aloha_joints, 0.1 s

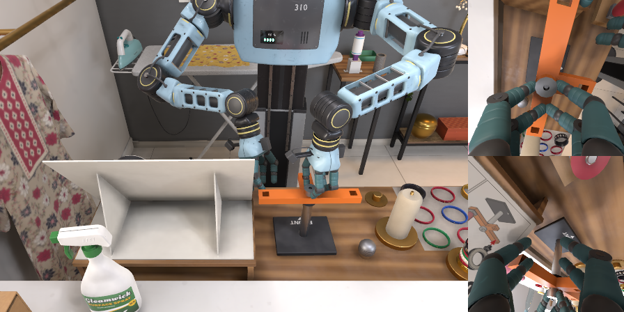R joints 40 36 -64 114 -143 74 96, 459 -44 154, 37 28 -88, -84 50 -20, 42, tips 19 -29 131, 19 29 131, -19 29 131, -19 -29 131. L joints 85 28 -99 87 -95 78 -102, 499 96 186, 0 0 -100, -95 -31 0, 24, tips 20 20 130, 19 -20 131, -19 -5 126, -19 6 126. Torso joints 832. Base. Camera 1148 -25 780, -78 -11 -61, -12 99 -2
[1.477, 0.487, -1.727, 1.524, -1.649, 1.368, -1.779, 0.21, 0.020, 0.020, 0.130, 0.019, -0.020, 0.131, -0.019, -0.005, 0.126, -0.019, 0.006, 0.126, 0.691, 0.624, -1.123, 1.995, -2.497, 1.284, 1.670, 0.37, 0.019, -0.029, 0.131, 0.019, 0.029, 0.131, -0.019, 0.029, 0.131, -0.019, -0.029, 0.131, 0.832, 0.000, 0.000, 0.000]

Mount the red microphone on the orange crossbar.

[1.479, 0.490, -1.725, 1.528, -1.648, 1.367, -1.790, 0.23, 0.020, 0.022, 0.130, 0.019, -0.022, 0.131, -0.019, -0.007, 0.126, -0.019, 0.008, 0.126, 0.740, 0.659, -1.145, 2.089, -2.466, 1.387, 1.591, 0.37, 0.019, -0.029, 0.131, 0.019, 0.029, 0.131, -0.019, 0.029, 0.131, -0.019, -0.029, 0.131, 0.832, 0.000, 0.000, 0.000]
